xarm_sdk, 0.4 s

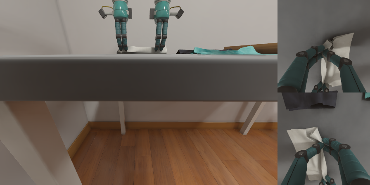R 637 -88 29, 6 0 -100, -100 -1 -6, 0, tips 0 -7 146, 12 4 147, -12 4 147. L 635 69 30, 6 -1 -100, 100 1 6, 0, tips 0 5 145, 12 -5 146, -12 -6 147. Base. Head 0 23. Camera 176 0 3, 92 0 -39, 0 -100 0
right.set_servo_cartesian([636.9, -88.5, 28.6, -176.8, -0.2, -89.3])
right.set_gripper_position(0)
right.move_thumb(0.0, -7.2, 145.8)
right.move_index(11.5, 3.8, 146.8)
right.move_middle(-11.5, 4.4, 146.7)
left.set_servo_cartesian([635.3, 69.1, 29.5, 176.6, 0.5, 90.4])
left.set_gripper_position(0)
left.move_thumb(0.0, 5.5, 145.3)
left.move_index(11.5, -5.4, 146.5)
left.move_middle(-11.5, -6.3, 147.3)
base.move(0.0, 0.0, 0.0)
head.move(0.1, 22.9)

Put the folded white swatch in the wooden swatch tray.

right.set_servo_cartesian([652.1, -88.7, 59.9, -172.5, -0.2, -89.3])
right.move_thumb(0.0, 16.1, 132.5)
right.move_index(11.5, -12.8, 137.4)
right.move_middle(-11.5, -12.0, 137.4)
left.set_servo_cartesian([651.2, 69.1, 60.5, 172.6, 0.5, 90.3])
left.move_thumb(0.0, -15.8, 132.9)
left.move_index(11.5, 12.0, 138.0)
left.move_middle(-11.5, 12.2, 138.0)
base.move(0.0, -0.2, 0.0)
